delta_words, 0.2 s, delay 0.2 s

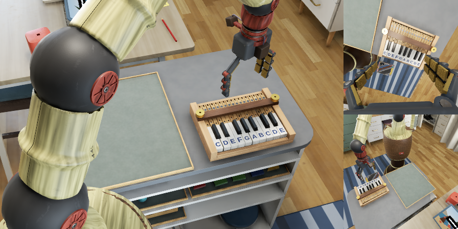R 206 799 824, 0 100 1, 79 -1 61, 126. Base. Camera 1754, 0 75 66, 100 -1 0

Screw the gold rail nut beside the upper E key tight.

R left 4 up 1 near 3 tipnear 1 tipleft 1 open 6 B500500500
